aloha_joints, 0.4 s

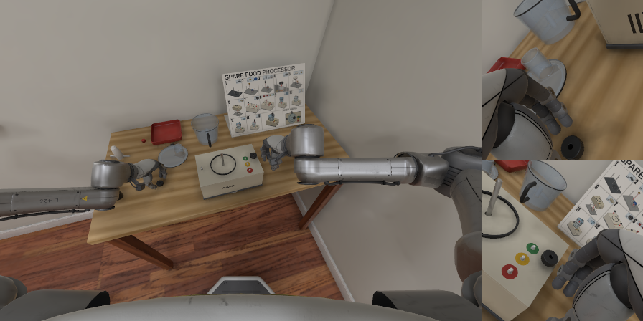R joints 51 53 -74 131 27 -72 71, 542 -104 152, 0 0 -100, 92 39 0, 33, tips 15 26 134, 25 75 136, 7 75 136, -11 44 71. L joints 41 77 -88 113 6 -29 82, 538 343 30, 1 0 -100, -95 31 -1, 38, tips 14 -23 134, 25 -78 135, 7 -78 135, -11 -44 72. Torso joints 833. Base. Head 0 52. Camera 132 1 685, 62 0 -79, 0 -100 0
[0.713, 1.342, -1.535, 1.978, 0.106, -0.515, 1.426, 0.37, 0.014, -0.023, 0.134, 0.025, -0.078, 0.135, 0.007, -0.078, 0.135, -0.011, -0.044, 0.072, 0.893, 0.930, -1.292, 2.290, 0.467, -1.253, 1.247, 0.32, 0.015, 0.026, 0.134, 0.025, 0.075, 0.136, 0.007, 0.075, 0.136, -0.011, 0.044, 0.071, 0.833, 0.000, 0.000, 0.000, 0.001, 0.901]

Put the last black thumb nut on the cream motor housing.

[0.680, 1.314, -1.517, 1.944, 0.075, -0.509, 1.435, 0.37, 0.014, -0.024, 0.134, 0.025, -0.078, 0.135, 0.007, -0.077, 0.135, -0.011, -0.044, 0.072, 0.893, 0.931, -1.292, 2.290, 0.467, -1.253, 1.247, 0.32, 0.015, 0.026, 0.134, 0.025, 0.075, 0.136, 0.007, 0.075, 0.136, -0.011, 0.044, 0.070, 0.833, 0.000, 0.000, 0.000, 0.001, 0.901]
